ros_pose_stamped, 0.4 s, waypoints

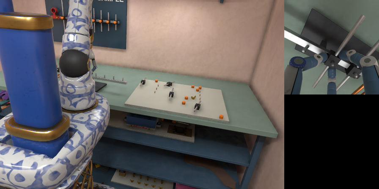R 463 172 90, -2 2 -100, 4 100 2, 29, tips 0 -18 146, 22 13 146, -20 12 147. Base. Camera -607 -417 500, 89 20 -41, 25 -97 6
pose: {position: {x: 0.4633, y: 0.1716, z: 0.0900}, orientation: {x: -0.019, y: -1.000, z: -0.010, w: 0.008}}
gripper: {position: 0.0290}
thumb: {thumb_x: 0.0000, thumb_y: -0.0181, thumb_z: 0.1461}
index: {index_x: 0.0222, index_y: 0.0127, index_z: 0.1465}
middle: {middle_x: -0.0203, middle_y: 0.0123, middle_z: 0.1468}
base: {forward: 0.0000, left: 0.0000, turn_left: 0.000}

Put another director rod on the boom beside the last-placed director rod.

pose: {position: {x: 0.4634, y: 0.1718, z: 0.0955}, orientation: {x: -0.019, y: -1.000, z: -0.010, w: 0.008}}
gripper: {position: 0.0427}
thumb: {thumb_x: 0.0000, thumb_y: -0.0301, thumb_z: 0.1461}
index: {index_x: 0.0290, index_y: 0.0166, index_z: 0.1465}
middle: {middle_x: -0.0268, middle_y: 0.0152, middle_z: 0.1468}
base: {forward: 0.0000, left: -0.0002, turn_left: 0.000}
